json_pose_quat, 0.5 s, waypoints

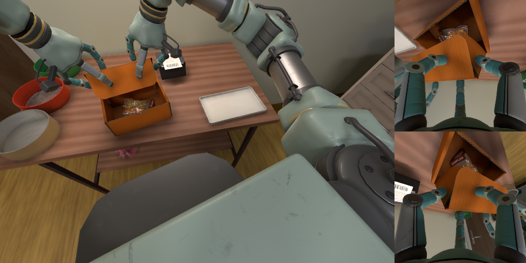R 556 -73 194, 23 34 -91, -4 94 34, 63, tips 0 -38 147, 35 20 147, -35 20 147. L 557 56 193, 23 -34 -91, 4 94 -34, 58, tips 0 41 147, 33 -17 146, -28 -16 146. Base. Camera 89 -31 486, 50 -24 -83, -44 -90 0
{"right": {"position": [0.556, -0.073, 0.194], "rotation": [0.120, 0.001, 0.977, 0.176], "gripper": 0.063, "thumb": [0.000, -0.038, 0.147], "index": [0.035, 0.020, 0.147], "middle": [-0.035, 0.020, 0.147]}, "left": {"position": [0.557, 0.056, 0.193], "rotation": [0.117, -0.001, 0.978, -0.174], "gripper": 0.058, "thumb": [0.000, 0.041, 0.147], "index": [0.033, -0.017, 0.146], "middle": [-0.028, -0.016, 0.146]}, "base": [0.000, 0.000, 0.000]}

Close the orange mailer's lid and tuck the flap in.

{"right": {"position": [0.519, -0.069, 0.135], "rotation": [0.228, 0.030, 0.963, 0.140], "gripper": 0.060, "thumb": [0.000, -0.033, 0.146], "index": [0.035, 0.020, 0.146]}, "left": {"position": [0.519, 0.053, 0.135], "rotation": [0.228, -0.030, 0.963, -0.137], "gripper": 0.060, "thumb": [0.000, 0.040, 0.146], "index": [0.032, -0.019, 0.146], "middle": [-0.031, -0.018, 0.146]}}
